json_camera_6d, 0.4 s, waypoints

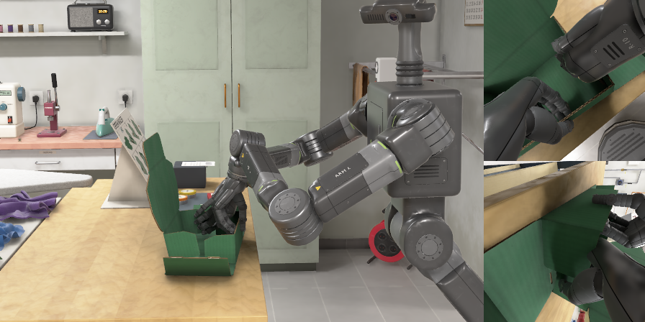R -100 177 2043, -74 66 11, 12 29 -95, 0, tips 11 43 122, 21 59 125, 4 55 124, -13 52 121, -27 53 109. L -8 169 1942, 37 91 18, 92 -33 -21, 0, tips 15 -39 124, 21 -54 125, 5 -54 124, -12 -53 121, -28 -53 109. Base. Camera 581, -1 -98 -19
{"right": {"position": [-0.100, 0.177, 2.043], "rotation": [0.662, 0.690, 0.294, 0.115, 0.294, -0.949], "gripper": 0.000, "thumb": [0.011, 0.043, 0.122], "index": [0.021, 0.059, 0.125], "middle": [0.004, 0.055, 0.124], "ring": [-0.013, 0.052, 0.121], "little": [-0.027, 0.053, 0.109]}, "left": {"position": [-0.008, 0.169, 1.942], "rotation": [0.127, -0.243, 0.962, 0.920, -0.335, -0.205], "gripper": 0.000, "thumb": [0.015, -0.039, 0.124], "index": [0.021, -0.054, 0.125], "middle": [0.005, -0.054, 0.124], "ring": [-0.012, -0.053, 0.121], "little": [-0.028, -0.053, 0.109]}, "base": [0.000, 0.000, 0.000]}

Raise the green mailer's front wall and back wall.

{"right": {"position": [-0.100, 0.192, 2.046], "rotation": [0.668, 0.685, 0.292, -0.011, 0.401, -0.916], "gripper": 0.000, "thumb": [0.016, 0.049, 0.121], "index": [0.021, 0.052, 0.123], "middle": [0.004, 0.053, 0.124], "ring": [-0.012, 0.051, 0.121], "little": [-0.028, 0.053, 0.109]}, "left": {"position": [-0.006, 0.170, 1.943], "rotation": [0.127, -0.246, 0.961, 0.920, -0.333, -0.207], "gripper": 0.000, "thumb": [0.015, -0.039, 0.124], "index": [0.021, -0.054, 0.125], "middle": [0.005, -0.055, 0.124], "ring": [-0.012, -0.053, 0.120], "little": [-0.028, -0.053, 0.109]}, "base": [0.000, 0.000, 0.000]}
